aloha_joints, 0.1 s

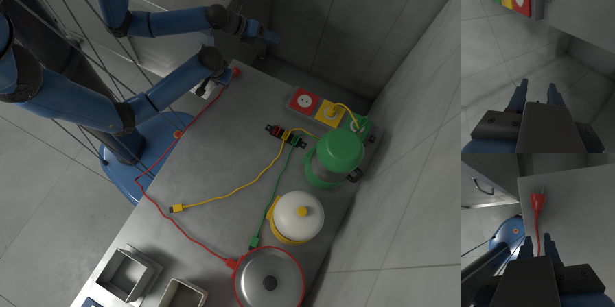R joints -51 12 89 7 -89 -29, 358 169 59, 4 24 -97, 99 -17 0, 25. L joints 16 -17 117 -3 -45 -115, 492 338 131, 78 25 -57, -63 29 -72, 42. Torso joints 756. Base. Camera 610 -448 1174, -13 31 -94, 96 28 -4
[0.273, -0.302, 2.038, -0.048, -0.778, -2.001, 0.45, -0.890, 0.202, 1.559, 0.118, -1.551, -0.502, 0.27, 0.756, 0.000, 0.000, 0.000]

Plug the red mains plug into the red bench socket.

[0.273, -0.302, 2.038, -0.048, -0.778, -2.002, 0.45, -0.898, 0.210, 1.491, 0.117, -1.492, -0.501, 0.27, 0.756, 0.000, 0.000, 0.003]
